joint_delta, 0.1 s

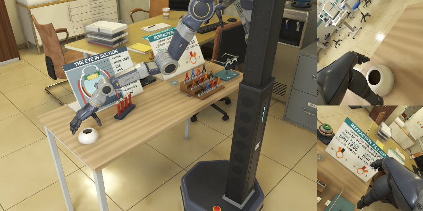R joints 95 23 -57 129 41 -103 -12, 349 -348 348, 0 0 -100, 100 0 0, 96, tips 15 -12 123, 21 106 124, 4 106 125, -13 107 122, -28 104 102. L joints 31 33 38 44 -22 -36 2, 437 620 61, 0 0 -100, -51 -86 0, 96, tips 15 16 121, 21 -106 124, 4 -111 123, -12 -111 119, -28 -106 101. Torso joints 780. Base. Camera -599 1264 891, 56 -64 -52, -76 -65 -2

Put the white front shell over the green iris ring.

L520509498437478550516500t500501500i501495498r500500500l499497498 B500500500
